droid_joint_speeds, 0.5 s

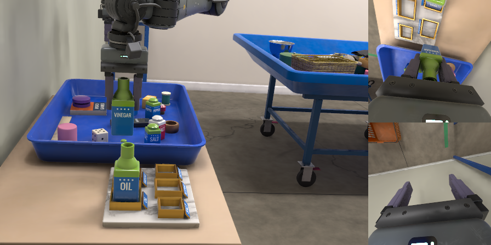R joints -1 -1 39 93 -15 -92 -24, 350 -469 167, 0 0 -100, 0 100 0, 94. L joints -3 -8 61 101 -35 -93 -113, 249 505 171, 0 0 -100, 100 5 0, 47. Torso joints 714. Base. Camera 220 1375 441, -12 -94 -33, -99 10 8

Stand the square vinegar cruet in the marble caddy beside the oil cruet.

[0.00, 0.00, 0.00, 0.00, 0.00, 0.00, 0.00, 0.00, -0.05, 0.33, -0.01, -0.55, 0.02, 0.35, -0.08, 0.60, 0.000, 0.000, 0.000, 0.000]
